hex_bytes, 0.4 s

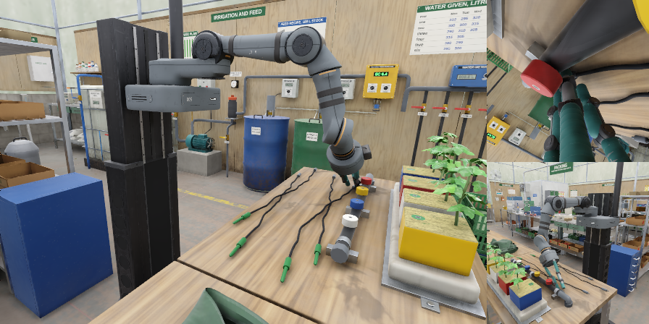R 392 292 876, 46 67 58, -43 74 -51, 22. Base. Camera 320, 1 25 97, 100 -2 0

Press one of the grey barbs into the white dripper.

80382485F80A8117FFFFF800800800
